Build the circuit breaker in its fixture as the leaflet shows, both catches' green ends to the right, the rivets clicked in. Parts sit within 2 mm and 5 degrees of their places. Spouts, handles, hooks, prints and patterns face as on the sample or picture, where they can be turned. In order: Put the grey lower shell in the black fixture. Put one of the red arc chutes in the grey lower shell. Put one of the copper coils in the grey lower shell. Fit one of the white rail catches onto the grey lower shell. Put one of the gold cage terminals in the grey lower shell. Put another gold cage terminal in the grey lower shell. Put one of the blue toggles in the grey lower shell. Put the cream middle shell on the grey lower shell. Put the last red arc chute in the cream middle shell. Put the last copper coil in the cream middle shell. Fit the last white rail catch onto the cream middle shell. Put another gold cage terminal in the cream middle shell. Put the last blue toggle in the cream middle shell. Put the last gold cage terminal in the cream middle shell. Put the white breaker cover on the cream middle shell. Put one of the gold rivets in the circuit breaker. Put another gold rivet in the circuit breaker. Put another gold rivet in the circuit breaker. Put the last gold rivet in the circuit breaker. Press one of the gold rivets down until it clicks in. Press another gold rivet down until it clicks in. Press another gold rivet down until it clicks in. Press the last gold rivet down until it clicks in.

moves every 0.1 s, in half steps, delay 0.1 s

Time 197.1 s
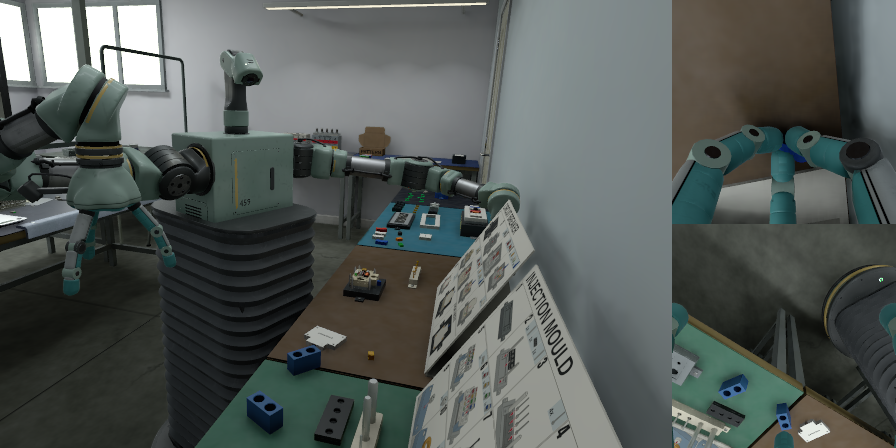C515 R417561404500600500515500599142t500418647i571541647m429541647e354531420 L612617531499600491600501502005t500510647i508495646m491494647e561549584

L467468574
L440460598
L414454606
L390450588500514500500
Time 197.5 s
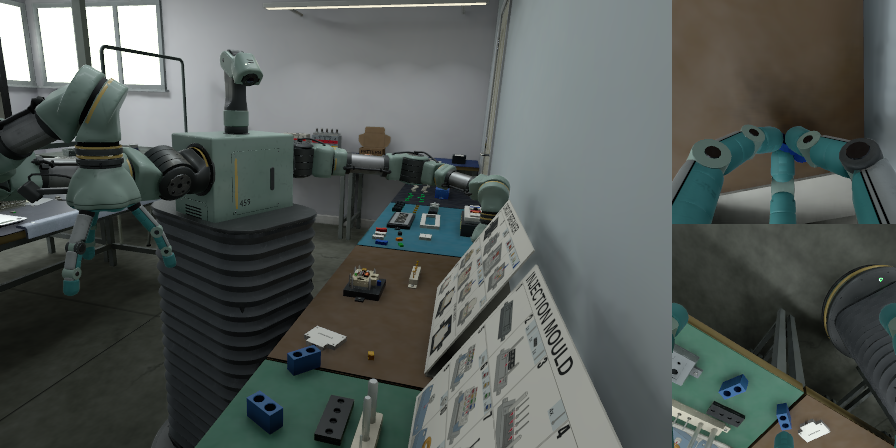C515 R417561404500600500515500599142t500418647i571541647m429541647e354532420 L607612542499600491600501502005t500510647i508495646m491494647e560547596

L374450563502534499500
L366452532503564498500
L363456505505592497500m504505497
L368462488505614497500
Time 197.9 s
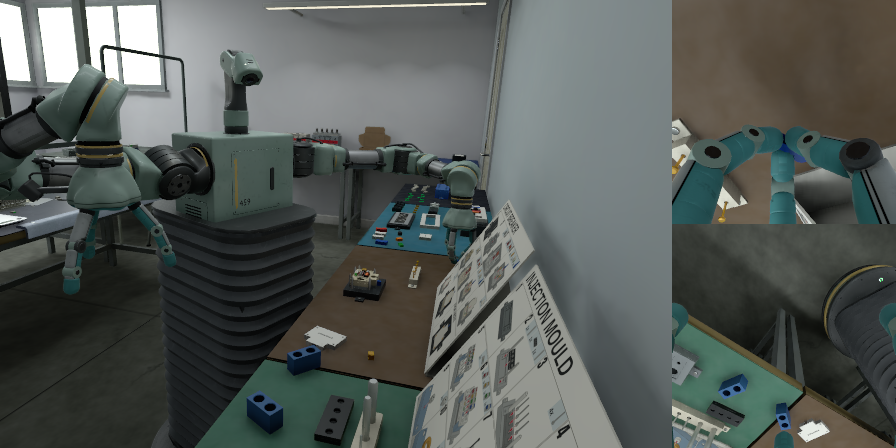C515 R416561404500600500515500599142t500418647i571541647m429541647e354531420 L587605552499600492598499482005t500510647i508495646m491494647e555543617

L376466473506626498500
L383472466506630498500e510472475
L390476459507630500500e517468456
L397480455506628501500
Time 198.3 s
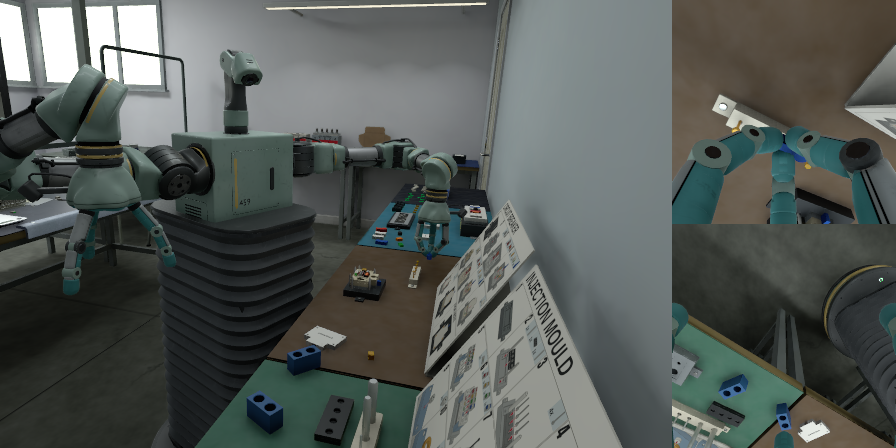C515 R417561404500600500515500599142t500418647i571541647m429541647e355531420 L568600548497600497565499424005t500510647i508495646m491494647e554539619

L401482450504628502500
L403486446503628505500
L402490440503628505500
L403498434503626508500
